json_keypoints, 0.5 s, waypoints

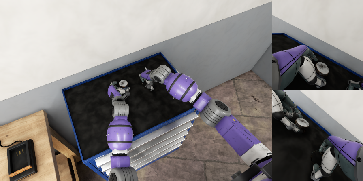R 750 -76 -3, 0 0 -100, 99 16 0, 30, tips 16 16 107, 16 77 108, 6 45 65, -10 42 57. L 787 64 36, 52 -68 -52, -81 -58 -5, 46, tips 15 -5 124, 15 -88 125, 6 -43 74, -10 -40 66. Camera 209 214 840, 52 -22 -82, -44 -90 -4
{"right": {"points": [749.3, -75.7, 117.0, 725.0, -79.7, -3.1, 774.1, -71.9, -3.0], "thumb": [16.0, 16.3, 107.3], "index": [16.4, 77.4, 108.0], "middle": [6.0, 44.6, 64.6], "ring": [-9.9, 41.9, 57.2]}, "left": {"points": [724.4, 144.8, 99.0, 760.0, 44.5, 34.6, 813.2, 82.6, 38.1], "thumb": [15.0, -4.9, 124.3], "index": [14.8, -87.7, 125.4], "middle": [6.2, -43.2, 74.2], "ring": [-10.0, -39.9, 65.7]}}

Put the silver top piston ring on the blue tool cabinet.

{"right": {"points": [749.6, -75.5, 116.1, 732.8, -78.4, -3.9, 766.7, -73.0, -3.8], "thumb": [16.5, 20.9, 106.3], "index": [16.5, 73.7, 107.1], "middle": [6.0, 44.6, 64.5], "ring": [-9.9, 42.0, 57.1]}, "left": {"points": [696.4, 182.8, 162.6, 731.9, 82.4, 98.3, 785.2, 120.5, 101.7], "thumb": [14.9, -4.8, 124.3], "index": [14.8, -87.9, 125.4], "middle": [6.2, -43.2, 74.3], "ring": [-10.0, -39.9, 65.0]}}
